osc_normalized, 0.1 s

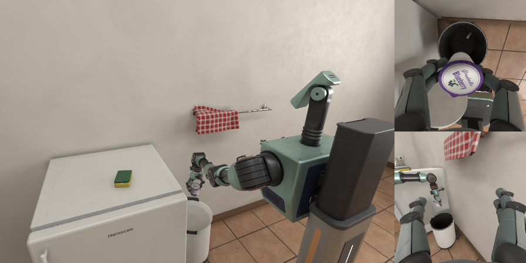R 586 -332 825, 58 82 1, 82 -58 0, 126, tips 0 -75 146, 12 74 147, -12 74 147. L 658 149 569, 6 5 -100, 0 -100 -5, 50, tips 0 36 146, 12 -30 146, -12 -33 147. Camera -395 687 1419, 83 -43 -35, -44 -90 4

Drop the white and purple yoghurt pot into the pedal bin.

[0.001, 0.000, -0.016, 0.000, 0.000, 0.000, -1.00, 0.000, 0.000, 0.000, 0.000, 0.000, 0.000, 0.000, 0.000, 0.000, -0.004, 0.000, -0.013, 0.000, 0.000, 0.000, 0.44, 0.000, 0.000, 0.000, 0.000, 0.000, 0.000, 0.000, 0.000, 0.000]
